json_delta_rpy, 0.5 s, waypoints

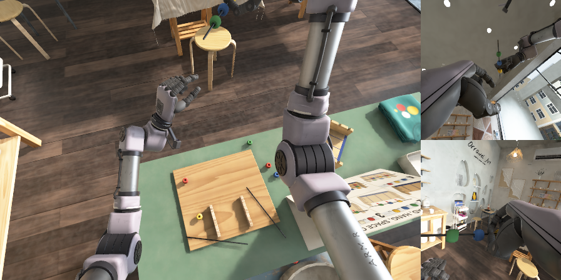R 683 -34 533, 7 66 -75, 74 46 48, 0, tips 15 39 108, 21 51 109, 5 44 68, -12 41 59, -27 39 54. L 621 46 344, 65 -76 9, -6 -16 -98, 23, tips 15 -20 124, 23 -73 126, 5 -44 74, -11 -40 66, -27 -38 59. Base. Head 0 65. Camera 221 0 806, 43 0 -90, 0 -100 0

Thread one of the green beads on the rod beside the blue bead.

{"right": {"position": {"x": 0.2, "y": 0.1, "z": 0.3}, "thumb": {"thumb_x": 2.0, "thumb_y": 5.5, "thumb_z": -3.4}, "index": {"index_x": 0.0, "index_y": -2.8, "index_z": -1.4}, "middle": {"middle_x": 0.0, "middle_y": 0.0, "middle_z": 0.1}, "ring": {"ring_x": -0.1, "ring_y": 0.0, "ring_z": 0.1}, "little": {"little_x": 0.0, "little_y": 0.0, "little_z": 0.1}}, "left": {"position": {"x": 0.3, "y": 0.1, "z": 0.2}, "grip": 0.25, "thumb": {"thumb_x": -0.1, "thumb_y": -0.1, "thumb_z": 0.0}, "index": {"index_x": 0.0, "index_y": -0.1, "index_z": 0.0}, "middle": {"middle_x": 0.0, "middle_y": 0.3, "middle_z": -0.4}, "ring": {"ring_x": 0.0, "ring_y": 0.0, "ring_z": 0.1}, "little": {"little_x": -0.3, "little_y": 0.2, "little_z": -0.5}}, "base": {"forward": 10.7, "left": 8.8, "turn_left": 1.8}}
